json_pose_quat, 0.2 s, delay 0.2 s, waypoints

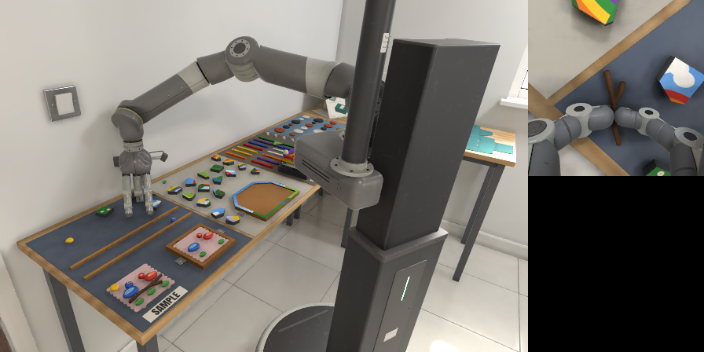R 514 528 808, -5 1 -100, -98 18 5, 0, tips 0 -15 159, 30 120 161, 0 8 161, -30 124 158. Base. Camera -552 644 1414, 78 -43 -45, -46 -88 4
{"arm": {"position": [0.514, 0.528, 0.808], "rotation": [0.016, 0.639, -0.769, -0.018], "gripper": 0.000, "thumb": [0.000, -0.015, 0.159], "index": [0.030, 0.120, 0.161], "middle": [0.000, 0.008, 0.161], "ring": [-0.030, 0.124, 0.158]}, "base": [0.000, 0.000, 0.000]}

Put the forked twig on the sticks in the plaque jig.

{"arm": {"position": [0.514, 0.528, 0.811], "rotation": [0.016, 0.644, -0.765, -0.019], "thumb": [0.000, -0.015, 0.157], "index": [0.030, 0.121, 0.161], "middle": [0.000, 0.006, 0.159], "ring": [-0.030, 0.118, 0.162]}, "base": [0.000, 0.000, -0.001]}
